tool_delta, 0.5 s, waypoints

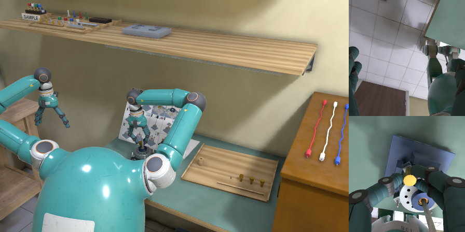R -169 834 1336, 5 100 0, 98 -5 -16, 13, tips 0 -14 145, 12 13 145, -12 19 147. L -565 720 1312, 0 100 0, 98 0 -22, 126, tips 0 75 145, 12 -74 147, -12 -74 147. Camera 1815, 0 46 89, 100 0 0

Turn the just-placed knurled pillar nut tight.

R498501499500504416514t500491500i500509501m500503499
